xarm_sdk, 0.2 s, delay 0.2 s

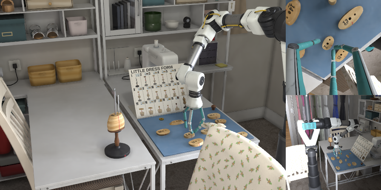R 282 -406 812, 0 0 -100, -20 98 0, 37, tips 0 -58 199, 7 4 199, -8 4 199. Base. Camera 1037 1018 1698, -29 -87 -39, -95 32 -1
arm.set_servo_cartesian([281.5, -406.3, 812.4, -180.0, 0.1, -168.2])
arm.set_gripper_position(181)
arm.move_thumb(0.0, -58.2, 199.0)
arm.move_index(7.2, 4.0, 199.1)
arm.move_middle(-7.6, 4.1, 199.1)
base.move(0.0, 0.0, 0.0)

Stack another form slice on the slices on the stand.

arm.set_servo_cartesian([283.7, -405.8, 797.7, -180.1, 0.1, -167.7])
arm.move_thumb(0.0, -58.0, 199.0)
arm.move_index(7.3, 3.9, 199.0)
arm.move_middle(-6.8, 3.9, 199.9)
base.move(0.0, 0.1, 0.0)
